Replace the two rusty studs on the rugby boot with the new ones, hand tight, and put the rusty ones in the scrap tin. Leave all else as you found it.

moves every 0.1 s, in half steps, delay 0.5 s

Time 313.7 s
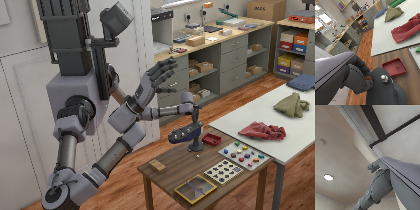C527 R507602494595491529497403477096t515488623i526605624m505606625r484606622l460602603e417675434 L545762694501600499491499400009t515466624i521442625m505442625r488457556l472460551e459723656

L499500498501422502500
L499500498501452502500t505476490
Lt505482494i499509497m500510495
L499500498500496500500t505482494i499510496m500510495
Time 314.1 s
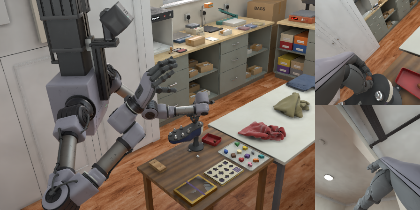C527 R508602494595491529497403477096t515488623i526605624m505606625r484606622l460602603e417675434 L545762694500600499569500427009t514466624i521442625m505442625r488457556l472460551e483710648

Lt503484495i499509497m500509496
Lm500508496
Lt501487496i499508497m500507497
L500500497500502500500t500495499i500503499m500503499
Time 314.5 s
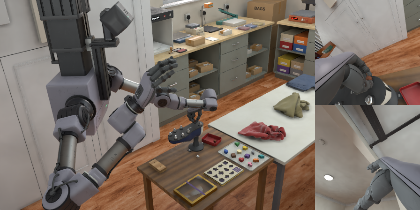C527 R508602494595491529497403477096t515488623i526605624m505606625r484606622l460602603e417675434 L544762694500600500586500449009t515466624i521442625m505442625r488457556l472460551e494696647

L500500497500504500500t500501500i500500499m500499500
Li500499500
L502500499498504501500t500501500
L500500500498506501500i500499500m500499500
L500500500499510498500t500503500i500498500m500497500
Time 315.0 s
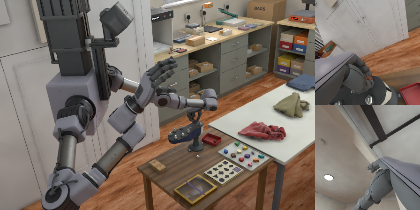C527 R507602494595491529498403477096t515488623i526605624m505606625r484606622l460602603e417675434 L544762694500600500586501450010t516467624i521441626m505442625r488457556l472460551e494696647

L500502500500534497500t500505500i501494500m500493500r500501502l500501502
L500502500500564500500t499504500i501494500m500492500r500502506l500501504
L499502498500592500500i500496500m500495500r500503507l501502505
L500500497500610500500i500499500m500499500r500502506l500501505
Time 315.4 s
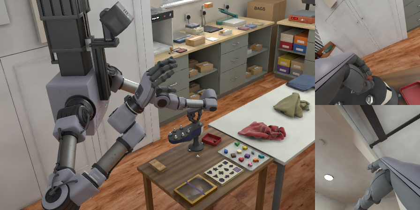C527 R507602494595491529498403477096t515488623i526605624m505606625r484606622l460602603e417675434 L544762694499600500585501447013t517468624i522439626m505441625r488457556l472460551e494697647

L499500498500618500500i500501500r500501505l500501504
L500500500500620500500r500500503l500500503
L500500500499622498500
L500500500499620498500
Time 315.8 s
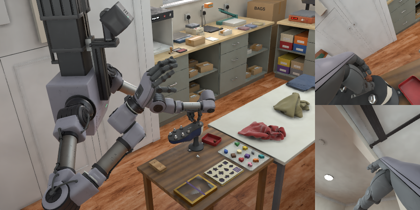C527 R508602494595491529498403477096t515488623i526605624m505606625r484606622l460602603e417675434 L545762693500600499557500417025t516473624i522433626m505433625r489459561l473462555e481711648

L500500500499618498500
L500500500499616498500
L498498501496618498500
L498498501496618498500
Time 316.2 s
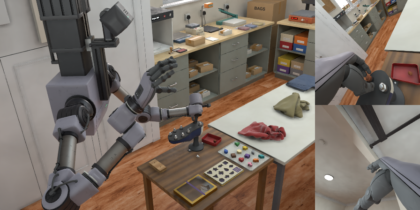C527 R508602494595491530498403477096t515488623i526605624m505606625r484606622l460602603e417675434 L545762693499600500475500403024t516473624i522434626m505433625r489460565l473462559e458724656

L501498502496612498500
L501498502496606498500
L503498503496604498500
L502496506497602500500
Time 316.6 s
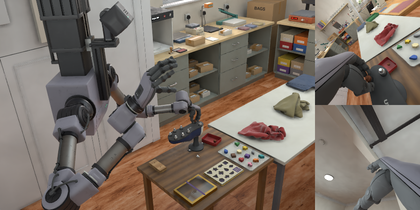C527 R507602494595491530498403477096t515488623i526605624m505606625r484606622l460602603e418675434 L544762692498600501410499456024t516473624i522434626m505433625r489460566l473462559e441719675

L501496504497604500500
L501496504497610500500
L503498503497610500500
L504496499496594501500
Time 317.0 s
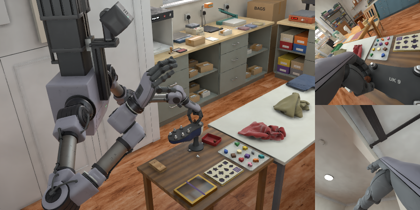C527 R507602494595491529498403477096t515488623i526605624m505606625r484606622l460602603e417675434 L544763693499600501405499531024t516473624i522434626m505433625r489460566l473462559e442708689

L502496496497578503500
L498498494498548504500
L498498494500522503500
L497498500
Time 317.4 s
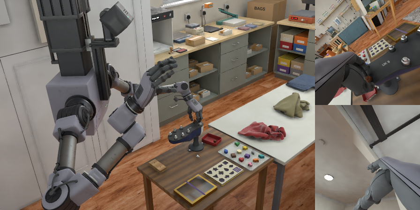C527 R507602494595491529498403477096t515488623i526605624m505606625r484606622l460602603e417675434 L544762694500600501445499583024t516473624i522434626m505433625r489460566l473462559e463703684

hold
hold
hold
Lt499497500i500504500m500503500
